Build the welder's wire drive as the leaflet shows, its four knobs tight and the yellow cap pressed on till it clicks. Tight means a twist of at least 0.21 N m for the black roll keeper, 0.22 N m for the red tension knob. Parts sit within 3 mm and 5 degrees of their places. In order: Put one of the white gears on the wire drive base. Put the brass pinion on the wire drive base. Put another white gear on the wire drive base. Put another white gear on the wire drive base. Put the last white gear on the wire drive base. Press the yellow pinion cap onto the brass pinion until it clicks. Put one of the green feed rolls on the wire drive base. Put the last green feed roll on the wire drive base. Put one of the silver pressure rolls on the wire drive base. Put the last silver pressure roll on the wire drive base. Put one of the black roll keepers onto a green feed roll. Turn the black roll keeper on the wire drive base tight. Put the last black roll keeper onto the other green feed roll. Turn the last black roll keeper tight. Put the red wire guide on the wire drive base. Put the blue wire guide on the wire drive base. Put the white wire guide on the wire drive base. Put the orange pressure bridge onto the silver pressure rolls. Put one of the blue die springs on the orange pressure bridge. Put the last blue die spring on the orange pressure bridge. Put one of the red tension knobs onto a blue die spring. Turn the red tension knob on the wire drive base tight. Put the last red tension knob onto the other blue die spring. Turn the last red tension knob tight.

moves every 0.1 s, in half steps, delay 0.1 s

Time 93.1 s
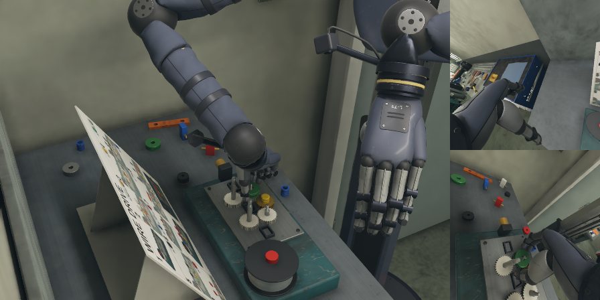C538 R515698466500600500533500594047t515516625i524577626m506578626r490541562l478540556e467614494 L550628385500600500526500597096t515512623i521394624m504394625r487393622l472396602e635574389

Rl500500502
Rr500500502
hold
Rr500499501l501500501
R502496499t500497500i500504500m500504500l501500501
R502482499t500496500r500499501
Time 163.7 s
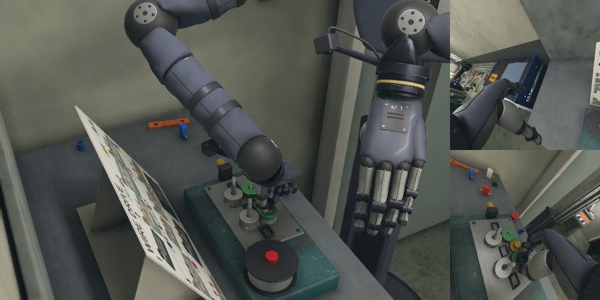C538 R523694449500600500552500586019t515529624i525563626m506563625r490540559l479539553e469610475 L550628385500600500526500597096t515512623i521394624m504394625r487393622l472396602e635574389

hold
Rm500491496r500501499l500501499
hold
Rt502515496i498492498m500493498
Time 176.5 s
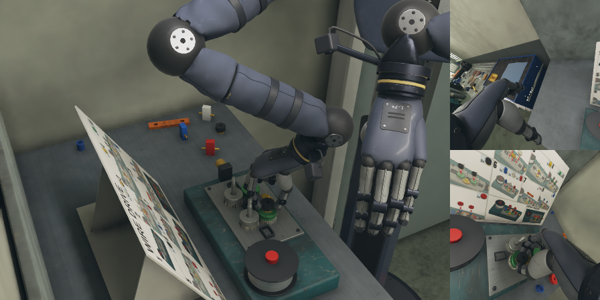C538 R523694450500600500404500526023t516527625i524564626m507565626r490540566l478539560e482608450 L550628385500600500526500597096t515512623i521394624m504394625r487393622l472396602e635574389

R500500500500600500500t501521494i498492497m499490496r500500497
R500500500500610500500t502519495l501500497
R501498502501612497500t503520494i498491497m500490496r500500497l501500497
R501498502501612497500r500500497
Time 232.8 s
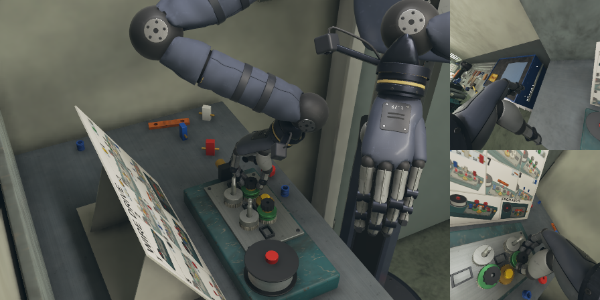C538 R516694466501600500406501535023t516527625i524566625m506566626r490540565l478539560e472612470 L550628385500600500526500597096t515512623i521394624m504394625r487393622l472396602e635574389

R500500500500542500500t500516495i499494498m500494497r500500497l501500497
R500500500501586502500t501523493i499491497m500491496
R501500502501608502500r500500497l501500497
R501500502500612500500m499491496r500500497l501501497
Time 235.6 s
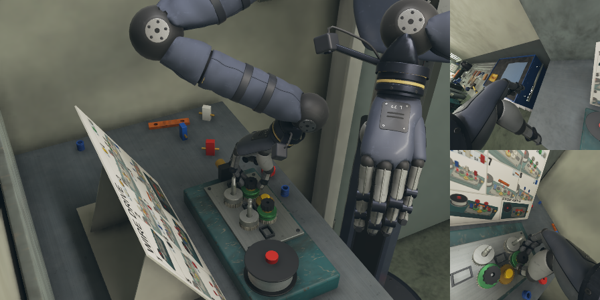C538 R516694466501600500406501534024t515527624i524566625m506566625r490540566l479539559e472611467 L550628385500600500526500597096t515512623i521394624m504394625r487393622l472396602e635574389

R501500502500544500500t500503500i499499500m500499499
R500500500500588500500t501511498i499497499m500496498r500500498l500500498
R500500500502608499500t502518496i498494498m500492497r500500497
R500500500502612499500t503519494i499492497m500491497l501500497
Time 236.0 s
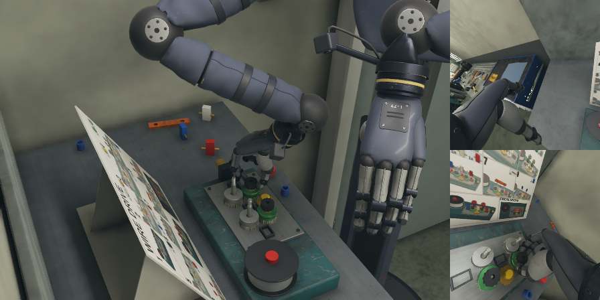C538 R516694466500600500416501554023t514527624i524565625m506565625r490540566l479539559e471611469 L550628385500600500526500597096t515512623i521394624m504394625r487393622l472396602e635574389

R500500500500612500500i499491498m500491497r500500497
R499500503500612500500r500500497l501501498
R499500503500612500500i498490497m499490497l500500498
R499500503500612500500t503518495i498491497m499491497r500500497l500500498
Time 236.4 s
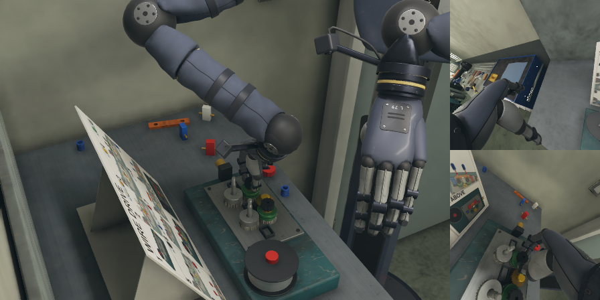C538 R516694466500600500482500598020t514529624i524564625m507564625r490540562l479539556e467609478 L550628385500600500526500597096t515512623i521394624m504394625r487393622l472396602e635574389

R501500502499612498500
R500500500499606498500r500501497l500501498
R500498500499568498500
hold
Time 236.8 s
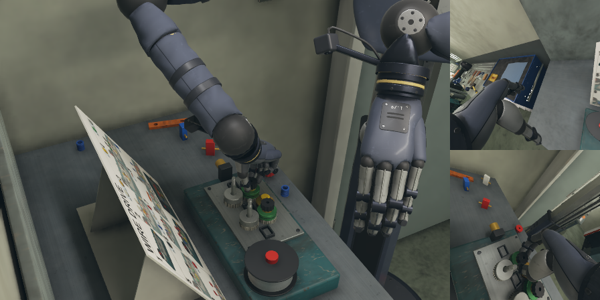C538 R516694466500600500559500581020t513529624i524563625m506563625r490540559l479540553e463603493 L550628385500600500526500597096t515512623i521394624m504394625r487393622l472396602e635574389

Rt506519495i499493498r500501498l500501498
R502500499500500500500
Rt505514496i499494498m500493497r500501499l500500499
R501500502500498500500t501505499i499498499m500498499r500500501l500500501
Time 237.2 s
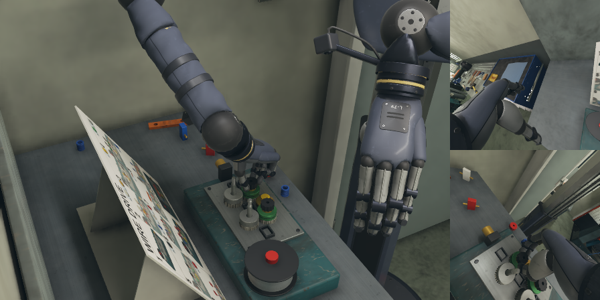C538 R516694466500600500567500574019t513529624i524563625m506564625r490541556l478541551e462602495 L550628385500600500526500597096t515512623i521394624m504394625r487393622l472396602e635574389

R501500502500490500500t499499500i500501500m500501500r500499501
R503500501500452500500t500498500i500502500m500502500l500500501
R502500499500412500500t500497500i500503500m500503500e514526438
R502500499500392500500i500503500m500503500
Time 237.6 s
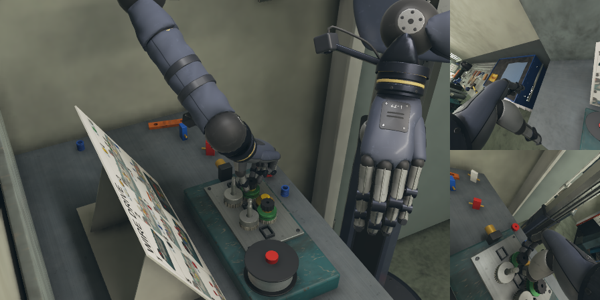C538 R516694466501600500555500583024t512526624i524565625m506565625r491541557l478541552e463604493 L550628385500600500526500597096t515512623i521394624m504394625r487393622l472396602e635574389

R502500499501388502500
R500500500499388503500t501499500i500502500m500502500r500500502l501498502
R500498500498388501500t502499500r499501504l501499504e522518442
R500498500500388500500r499500505l500499503
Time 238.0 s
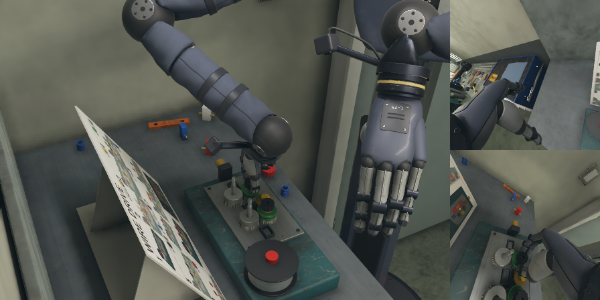C538 R516695466501600500479500598028t512525624i524568625m506568625r491541558l478540553e467610479 L550628385500600500526500597096t515512623i521394624m504394625r487393622l472396602e635574389

R500500500501388502500t502505500i500497500m500496500r500499507l500500506
R500500500499388503500r500499505
R500498500498396501500m500496500
R501498502500436500500t500499500i500497500
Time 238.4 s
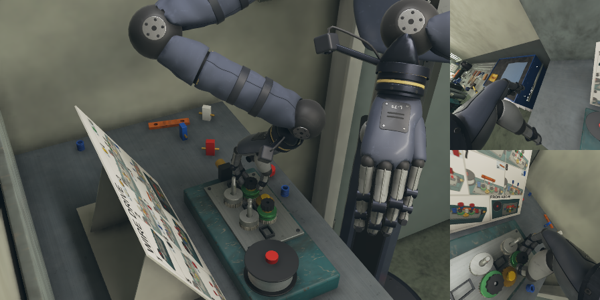C538 R516694466501600500420501560026t515526624i524567625m506567625r490540564l478539558e471612470 L550628385500600500526500597096t515512623i521394624m504394625r487393622l472396602e635574389

R501500502501486502500t500504499i499499500l501500500
R500500500501544502500t500512497i499496499m500496498r500501498l501500498
R500500500500588500500t501518495i499494498m500493497r500500497
R500500500500608500500t502513497i499495499m500494498l501500497
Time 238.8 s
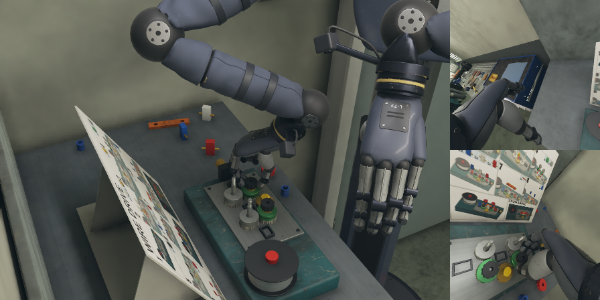C538 R516694466500600500407500538022t515528624i524566625m506565625r490540566l479539559e472612469 L550628385500600500526500597096t515512623i521394624m504394625r487393622l472396602e635574389

R498500501500612500500t505514496i499494498r500500497
R499500503502612499500t507516495i499493498m500492497r500500497l500500497
R499500503502614499500t508518495i498492498r500500497
R499500503500614500500i498493498m499491497r500500497l500500498e476472554
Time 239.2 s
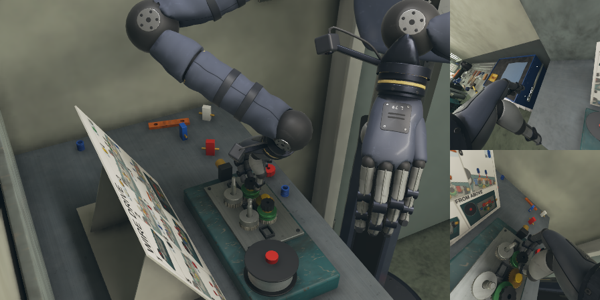C538 R516694465500600500462500593020t511530624i524564625m506565625r490540562l479540556e469611477 L550628385500600500526500597096t515512623i521394624m504394625r487393622l472396602e635574389

R501500502500614500500t510518495r500501497l500501498
R503500501499614498500t512518495l500501498
R497500503500606500500
R493498503500568500500t514516495i498491497m500497498r500501498l500501498
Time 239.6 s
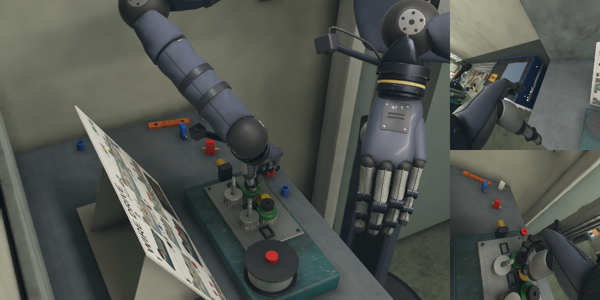C538 R517694465500600500542500591016t509532623i524565625m505560624r490541558l478540553e464605489 L550628385500600500526500597096t515512623i521394624m504394625r487393622l472396602e635574389

hold
R491500506500506500500t517515495i498490497m500499499
Ri498489497r499501499
R499500503500500500500
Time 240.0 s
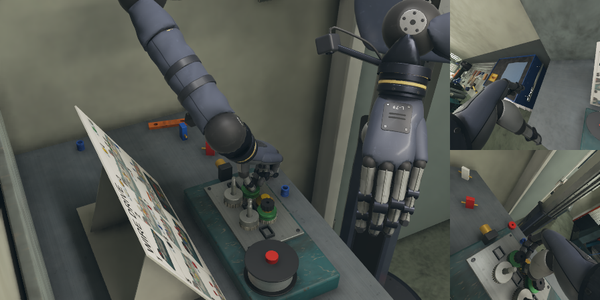C538 R517694465501600500567499574013t508534622i523565625m505559623r490541557l478541551e463603494 L550628385500600500526500597096t515512623i521394624m504394625r487393622l472396602e635574389

hold
Rt515512496m500498500r500501499
hold
Rt512510497i499491498m500499500
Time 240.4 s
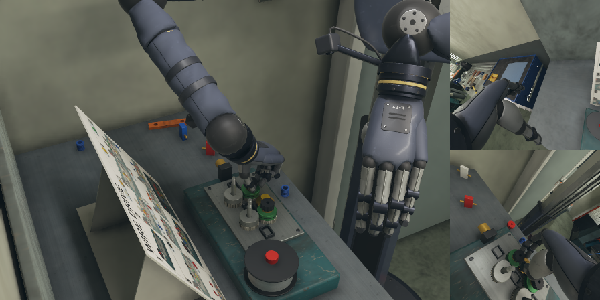C538 R518694464501600500567499574012t511534623i523565625m505557622r490542556l478541551e463603494 L550628385500600500526500597096t515512623i521394624m504394625r487393622l472396602e635574389

R489500511t505504499i499496499m500501500
R486500514501498502500t500499500i500501500m500502500r500499500
R486500514t501498500i500502500m500503500
R489500511501496502500t503497500i500503500m500504500
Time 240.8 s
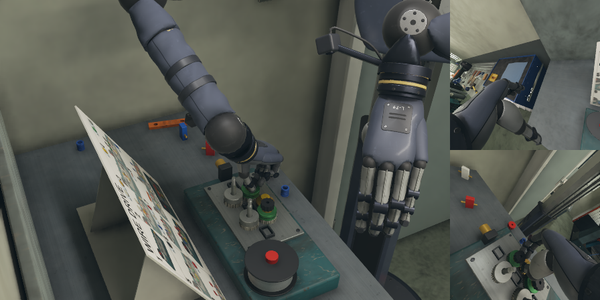C538 R517694465501600500566500575014t507533623i523566625m505558622r490542556l478541551e463603495 L550628385500600500526500597096t515512623i521394624m504394625r487393622l472396602e635574389

Rt504497500i500504500m500505500
R494500507500492500500
R495500504500460500500t503500500i500500499m500502500
R499500503500422500500t503501500i500498500
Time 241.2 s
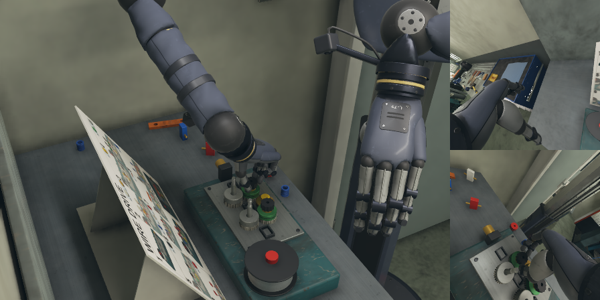C538 R516694466501600500562500579024t509528623i523570625m505564623r490542556l478541551e463603495 L550628385500600500526500597096t515512623i521394624m504394625r487393622l472396602e635574389

R500500500501400502500t503502500 L502500499
R502500499501398502500t505499501i501500501m501505503r500499507l501498507
R502500499500430500500t503498501i501496500r500498510l501498508
Rm501504502
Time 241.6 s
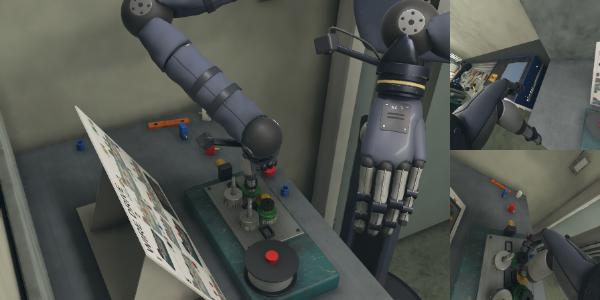C538 R516694466501600500498500600026t514526624i523568625m506567625r490541560l479540555e466609484 L550628385500600500526500597096t515512623i521394624m504394625r487393622l472396602e635574389

Ri500495500r500500504
R501500502500508500500t500502500i500499500m500498500
R500500500500540500500t501510498i499497499m500494498r500501499l500500499e491486516
R500500500501578502500t501513497i499496498m500494498r500500497l500500497
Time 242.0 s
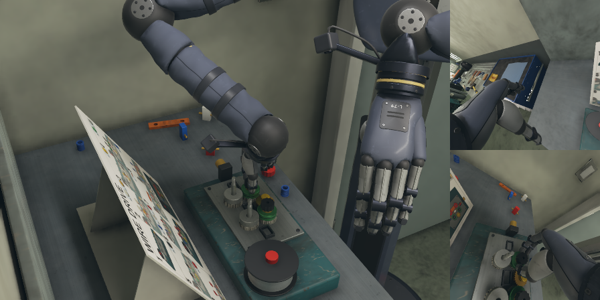C538 R516694466501600500498500600026t515525624i524565625m506568625r490540566l479539559e467610482 L550628385500600500526500597096t515512623i521394624m504394625r487393622l472396602e635574389

R500500500501602502500t501509498i499497499
R499500503500606500500t502509498i499495499r500500497
R499498503499574498500t505510498i499494499m500496499r500500497l501501498
Rt507512497i499492498m500495498l501501498
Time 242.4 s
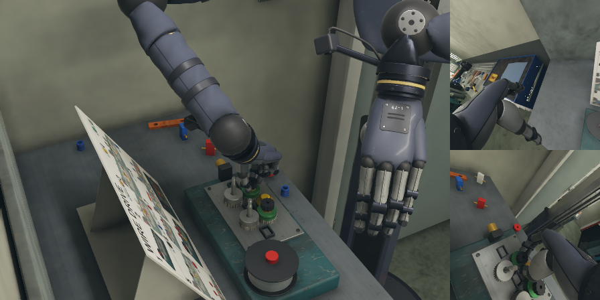C538 R516694466500600500562500578021t511529623i524564625m506565624r490540562l479540556e463604493 L550628385500600500526500597096t515512623i521394624m504394625r487393622l472396602e635574389

R501500502500506500500t509515496r500500497l501501498
Rt510517495i498492497m499494498l500500498
Rr500501497l500500498
R499498503t510516495i498491497l500500498
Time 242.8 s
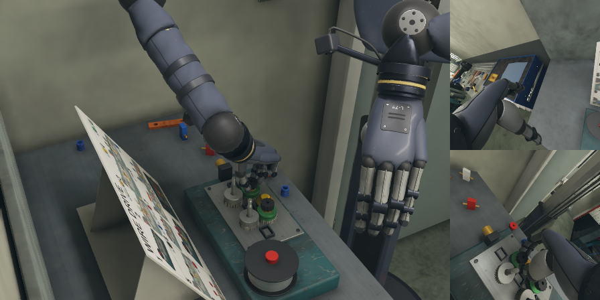C538 R516694465500600500567500574019t510530623i524564625m506564624r490540559l479540553e463603496 L550628385500600500526500597096t515512623i521394624m504394625r487393622l472396602e635574389

Rt511516495r500501498l500501498
Rt507510498i499495499m500497499l500500499
R501500502500500500500t501502500i500499500m500499500r500500501l500500501
R499500503500498500500t500499500i500501500m500501500
R499500503500496500500t500498500i500503500m500503500
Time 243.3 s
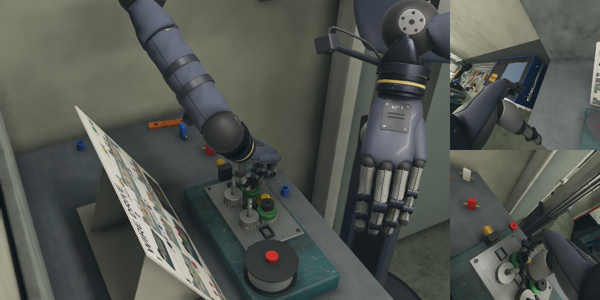C538 R516694465500600500567500574020t510529623i524564625m506564624r490541557l478541552e463603496 L550628385500600500526500597096t515512623i521394624m504394625r487393622l472396602e635574389

R501500502500480500500t501498500
R501500502500442500500m500502500
R500498500500408500500e514526438
R501498497500394500500
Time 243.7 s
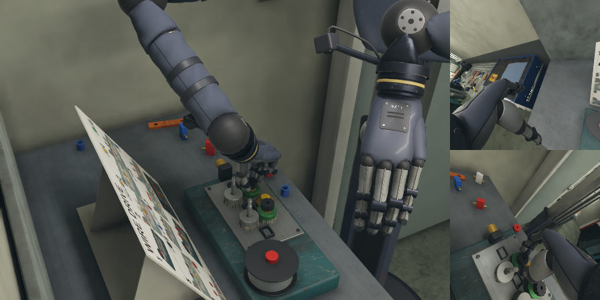C538 R515694466500600500551500586026t510526624i524567625m506567624r490541558l478541553e463605492 L550628385500600500526500597096t515512623i521394624m504394625r487393622l472396602e635574389

R503498497500410500500t505500501i499496500m501497501r500499508l501498507
R502500499500450500500
R501500502498486501500i500495500m501497501l500499505
R499500503498502501500t501500500i500501500m500498500
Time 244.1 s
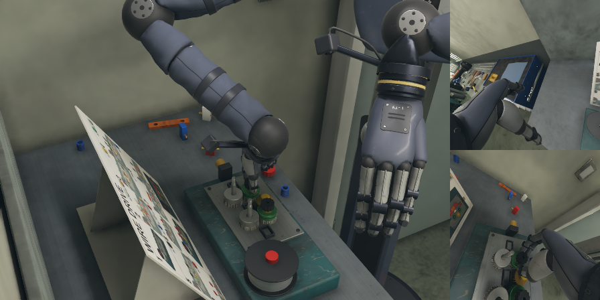C538 R516694466501600500493500600025t514525624i524566625m506565625r490540564l479539558e467609482 L550628385500600500526500597096t515512623i521394624m504394625r487393622l472396602e635574389

R500500500500520500500t500506499i500498499m500498499
R499500498503560501500t501514497i499495499m499495498r500500497l500501498
R499500498503592501500t502517496i499493498m499494497l501500497
R500500500500606500500i499493498m499493497r500500497l501501497
